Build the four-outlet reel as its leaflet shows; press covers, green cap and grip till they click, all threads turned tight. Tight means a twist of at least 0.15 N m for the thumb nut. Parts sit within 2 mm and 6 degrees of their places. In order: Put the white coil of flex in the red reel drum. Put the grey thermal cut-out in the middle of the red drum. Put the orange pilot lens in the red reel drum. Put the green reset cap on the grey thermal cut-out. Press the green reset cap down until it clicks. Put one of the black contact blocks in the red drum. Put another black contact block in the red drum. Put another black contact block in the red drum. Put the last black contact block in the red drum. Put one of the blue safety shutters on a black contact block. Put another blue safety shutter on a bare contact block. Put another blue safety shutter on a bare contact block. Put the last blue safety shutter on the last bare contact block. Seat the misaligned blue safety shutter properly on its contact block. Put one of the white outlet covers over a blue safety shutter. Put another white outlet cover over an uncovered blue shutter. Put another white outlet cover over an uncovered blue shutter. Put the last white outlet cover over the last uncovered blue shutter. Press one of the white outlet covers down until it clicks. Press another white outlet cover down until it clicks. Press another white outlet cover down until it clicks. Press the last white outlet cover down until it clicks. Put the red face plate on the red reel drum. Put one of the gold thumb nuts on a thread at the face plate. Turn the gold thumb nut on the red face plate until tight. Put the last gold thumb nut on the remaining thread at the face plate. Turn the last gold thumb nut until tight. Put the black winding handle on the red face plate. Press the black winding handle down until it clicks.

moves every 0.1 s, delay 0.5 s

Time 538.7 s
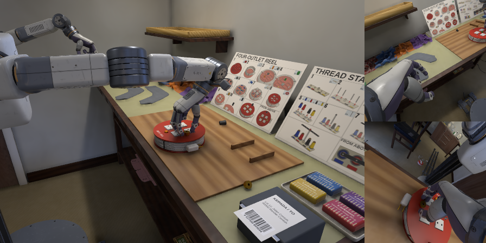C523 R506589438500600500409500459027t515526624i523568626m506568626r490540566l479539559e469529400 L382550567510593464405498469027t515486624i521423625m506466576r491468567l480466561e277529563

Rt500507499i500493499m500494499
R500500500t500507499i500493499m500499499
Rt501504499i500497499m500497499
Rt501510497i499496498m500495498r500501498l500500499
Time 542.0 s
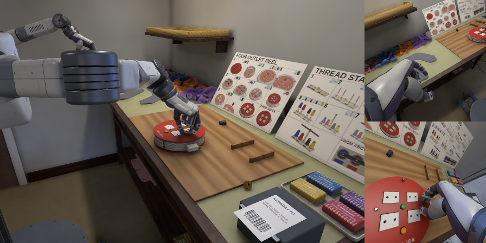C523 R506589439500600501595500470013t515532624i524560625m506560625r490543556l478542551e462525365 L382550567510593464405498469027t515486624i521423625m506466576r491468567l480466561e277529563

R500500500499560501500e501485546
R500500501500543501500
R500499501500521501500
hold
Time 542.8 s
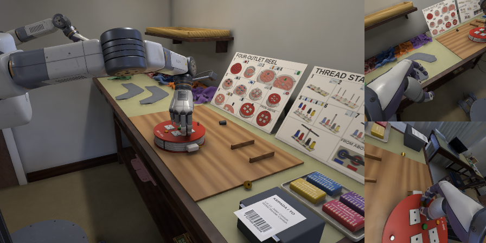C523 R506590439501600500487500401013t515532624i524560625m506560625r490543556l478542551e468520397 L382550568510593464405498469027t515486624i521423625m506466576r491468567l480466561e277530563

R500500501500503501500t500498500i500502500m500502500
R500500501500493501500t500497500i500504500m500504500
R499500500500472501500t501494500i500506500m500506500r500499501l500499501
R499499500500453500500t501495500i500506500m500506500r500499502
R499499500500442500500t500497500i500504500m500504500r500498506l501498505e495485468
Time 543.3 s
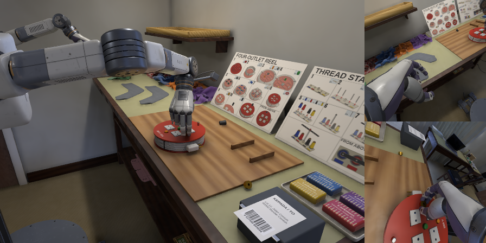C523 R506589439501600500484501401014t515532625i524560625m506561625r490543556l478542551e468520397 L382550567510593464405498469027t515486624i521423625m506466576r491468567l480466561e277530563

R500499500500440500500m500501500r500499504l501499504
R500499499500440500500t500501500r500497505l501499506e491489456
R499500500500440500500m500499500r500498504e490501449
R499499500500440500500l500499504
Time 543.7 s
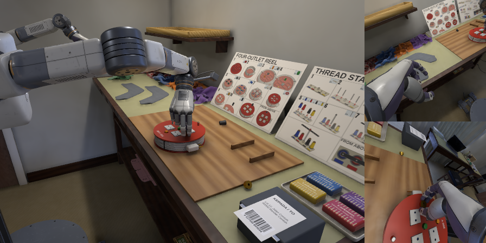C523 R506590439500600500504500400023t515527625i524565625m506566625r490543556l478541551e467518393 L382550568510593464405498469027t515486624i521423625m506466576r491468567l480466561e277530563

R499500499500440500500l500500502
R500499499500440500500r500501501l500500501
R500500499500441500500r500501501
R501499499501446500500
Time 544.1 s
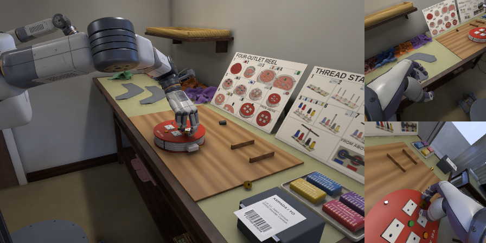C523 R506589439500600501575500434027t515526625i524568625m506568625r491540562l479540557e464514377 L382550568510593464405498469027t515486624i521423625m506466576r491468567l480466561e277530563

R501500499501451500500r500500501e485509472
R501500499501455500500
R501500500501459501500
R502500500501461501500
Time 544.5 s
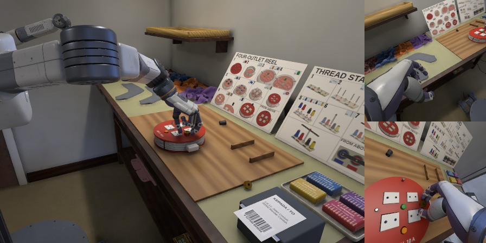C523 R505589439499600499600501509026t515526625i524568625m506567625r491540565l478539559e457520357 L382550567510593464405498469027t515486624i521423625m506466576r491468567l480466561e277530563

R502500500500461500500e502518499
R502499500500459499500e505524503
R500500499500457500500
R500500499501454500500
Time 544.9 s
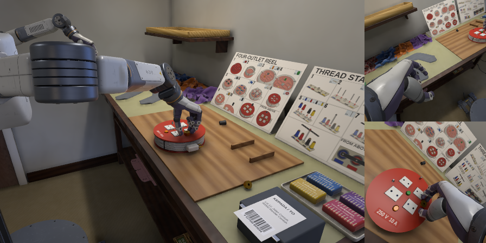C523 R505589439500600499573501568026t515526625i524568625m506567625r491540566l478539559e453523348 L382550567510593464405498469027t515486624i521423625m506466576r491468567l480466561e277530563

R500500500500448500500
R500501501500444500500
R500501501500440500500
R500501501500440500500
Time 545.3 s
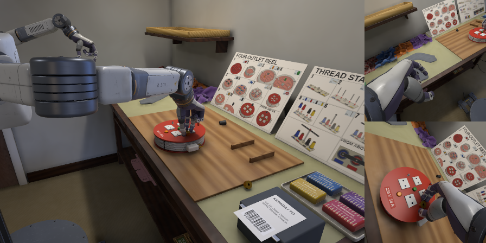C523 R506589438500600499529501596026t515526625i524568625m506567625r491540566l478539559e455530350 L382550567510593464405498469027t515486624i521423625m506466576r491468567l480466561e277530563

R500500501500440500500e519502561
R500500501499439500500
R501500500499439500500
R501501500499439499500e506496554
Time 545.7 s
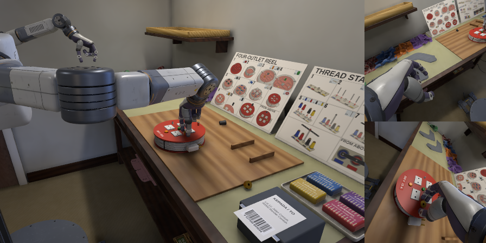C523 R506589438500600499461501592026t515526625i524568625m506567625r491540566l478539559e462534364 L382550567510593464405498469027t515486624i521423625m506466576r491468567l480466561e277530563

R500501500499439499500e502485545
R500499500498447499500e499477534
R501498499498468499500
hold
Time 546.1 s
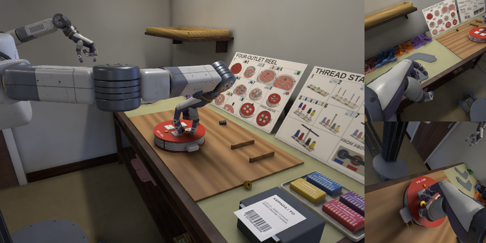C523 R506589439500600501407500536026t515526625i524568625m506567625r491540566l478539559e468535386 L382550567510593464405498469027t515486624i521423625m506466576r491468567l480466561e277530563

R501501498499498500500
hold
hold
Rt500505500i500496500m500496500
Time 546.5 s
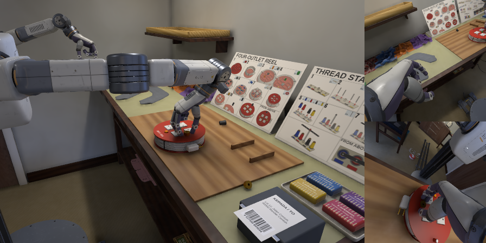C523 R505589439500600501407500463026t515526625i524568625m506567625r491540566l478539559e469529399 L382550567510593464405498469027t515486624i521423625m506466576r491468567l480466561e277530563

Rt500506500i500495500m500495500
Rt500506500i500495500m500495500
Rt500501500i500494500m500495500
Ri500495500m500495500
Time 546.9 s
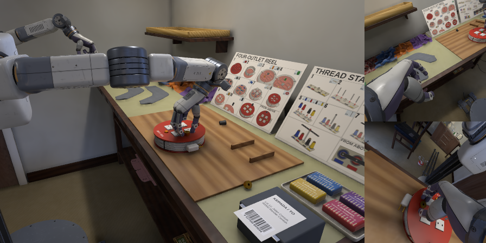C523 R506589438500600500409500459026t515526625i524568625m506567625r491540566l478539559e469529400 L382550567510593464405498469027t515486624i521423625m506466576r491468567l480466561e277530563

Ri500494500m500495500
Rt501507498i499498499m500499499
Rt501513496i499496498m500497498r499501498l501500498
R501500500500501500500t502518494i498494497m500495496r500500497
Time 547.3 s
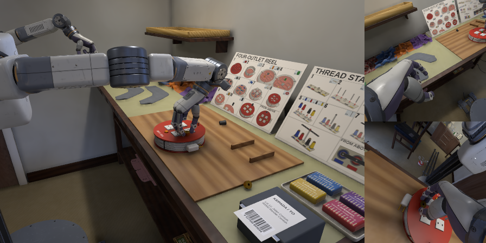C523 R506589438500600500409500459017t515530625i524563626m506562625r491540566l478539559e469529400 L382550567510593464405498469027t515486624i521423625m506466576r491468567l480466561e277530563

R500500500500518500500t502517495m500494497l501500497
R499500500500540499500t502515496r500500497
R500500499501555500500r500500497l500500498e500504466
R500500499501560500500l500500498
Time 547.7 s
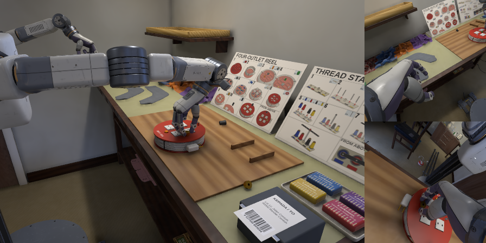C523 R506589438500600500409500459015t515530625i524560626m506560626r491540566l478539559e469529400 L382550567510593464405498469027t515486624i521423625m506466576r491468567l480466561e277530563

R500500500500561500500r500500497l500500498e493499445
R499500500500562500500 Le501503501
R499500500501561500500r500501497l500501498e484493438
R499500499501560500500
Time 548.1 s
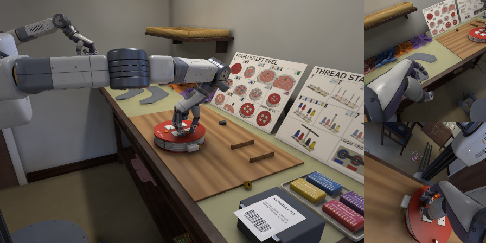C523 R506589439501600499400501491014t515532624i524561625m506560625r490540562l479539556e469531393 L382550568510593464405498469027t515486624i521423625m506466576r491468567l480466561e277530563

R499499500501548500500
R499499500501533500500m499493497r499501499l500501498
R499500500501523499500
R499500500501520499500
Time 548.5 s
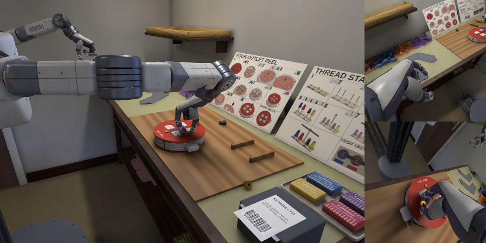C523 R506589438500600499425501566013t514532624i524561625m507560625r491540559l479540554e465530372 L382550567510593464405498469027t515486624i521423625m506466576r491468567l480466561e277530563

R499500501500519499500r500501499l500501499
R500499501500519500500e492494487
R500499501500523500500
R500500500500530500500e490487486
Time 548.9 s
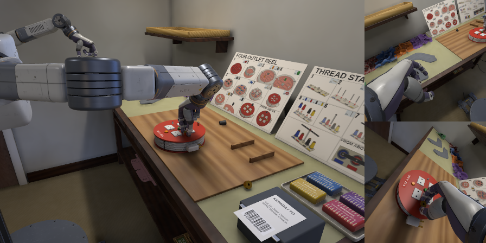C523 R506589438499600499473500596013t514532624i524561625m506560625r490541557l478541552e459529358 L382550567510593464405498469027t515486624i521423625m506466576r491468567l480466561e277531563

R500500500500537500500
R499500500500540500500
R499500500500539500500e494496492
R499500500500538500500e497503495
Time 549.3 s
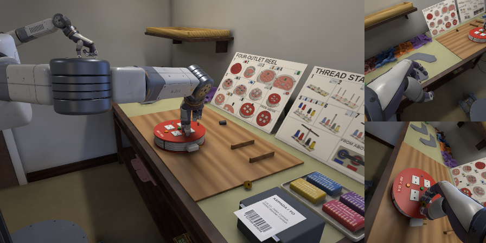C523 R506589438499600500500500600013t514532624i524560625m506560625r490542556l478542551e456527353 L383550567510593464405498469027t515486624i521423625m506466576r491468567l480466561e277530563

R499500500500539500500e501510499
R500500501500543500500e506514506
R500500500500547500500
R500500500500553500500
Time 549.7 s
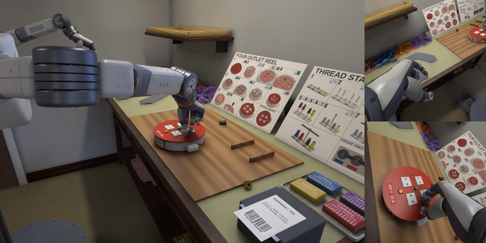C523 R506589438500600499546501589013t514532624i524561625m506560625r490542556l478542551e453523349 L382550567510593464405498469027t515486624i521423625m506466576r491468567l480466561e277530563

R500500501499558500500
R500500501499561500500i499491497r500501500
R500500501499561500500
R500500500499562500500e519494554
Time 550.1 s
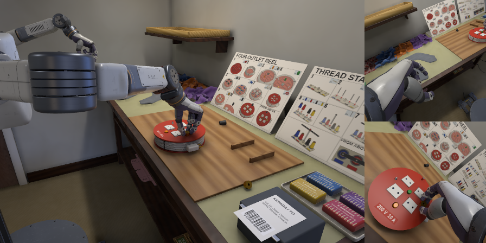C523 R505590439499600500585500553013t514533624i524561625m506560625r490542556l478542551e455527350 L382550567510593464405498469027t515486624i521423625m506466576r491468567l480466561e277530563

R500500500499561501500
R500499500499562501500e512498552
R500500500499561501500e508493551
R499500500499561501500e503483549
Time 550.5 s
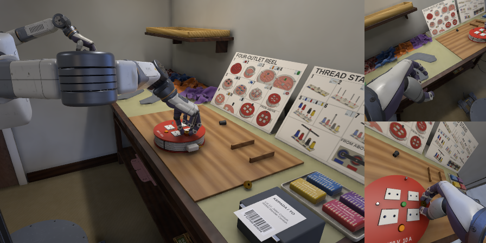C523 R506589439500600501598500480013t514533624i524560625m506560625r490542556l478542551e462526365 L382550567510593464405498469027t515486624i521423625m506466576r491468567l480466561e277530563

R499500500499560501500e500484544
R500499500500543501500
R500499500500521501500
hold
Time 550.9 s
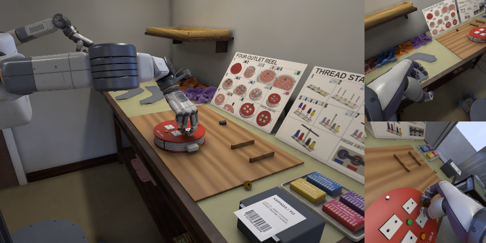C523 R506590439501600501553501415013t514533624i525560625m506560625r490543556l478542551e468524385 L382550568510593464405498469027t515486624i521423625m506466576r491468567l480466561e277530563

hold
hold
R499500500500504500500t502509498i499496499m500496499
R499500500500507500500t500501500i500499500m500499500
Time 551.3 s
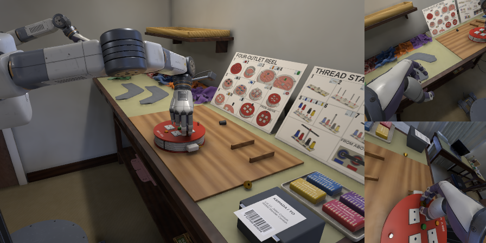C523 R506590439501600500488501401013t514533624i525560625m506560625r490543556l478542551e468521397 L383550568510593464405498469027t515486624i521423625m506466576r491468567l480466561e277530563

R499500500500503500500t500498500i500502500m500502500
R500500500500492500500t500496500i500504500m500504500
R500499500500472500500t500494500i500506500m500506500r500499501l500499501e498489489
R500499500500454500500t500495500i499506500m500506500r500497503
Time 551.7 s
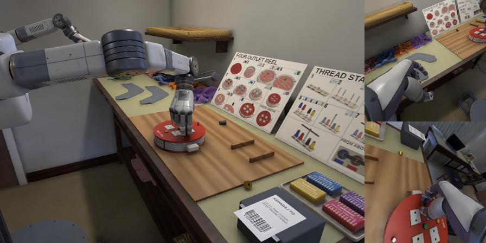C523 R506590439500600500487501401013t514533624i525560625m506560625r490543556l478542551e468521397 L382550568510593464405498469027t515486624i521423625m506466576r491468567l480466561e277530563

R499498500500443500500t500498500i499503500m500503500r500498506l501498505
R499499500500439500500r500499504l501499504e493486460
R500499500500439500500m501500500r500500503l501498506
R500499500500440500500r500500502
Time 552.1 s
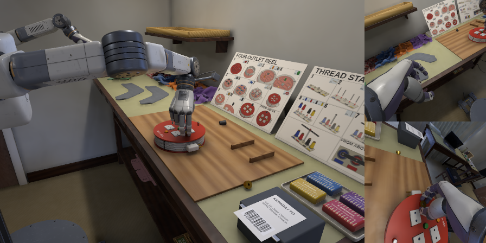C523 R506590439501600501489501401019t514529625i525563625m506563625r490543556l478542551e468520396 L382550567510593464405498469027t515486624i521423625m506466576r491468567l480466561e277530563

R499500500500440500500r500500502l500499504
R499499499500440500500r500500502l500500502
R500499499500440500500r500500502
R501499499501441500500r500500502
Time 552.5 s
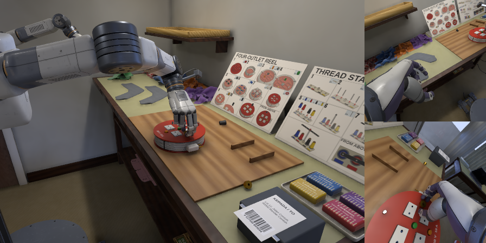C523 R506589439500600501560501420026t514526625i524567625m506567625r490540561l479540555e465515382 L382550567510593464405498469027t515486624i521423625m506466576r491468567l480466561e277530563

R501500499501446500500r500500502
R501500499501451500500
R501500499501455500500
R501500499501458500500
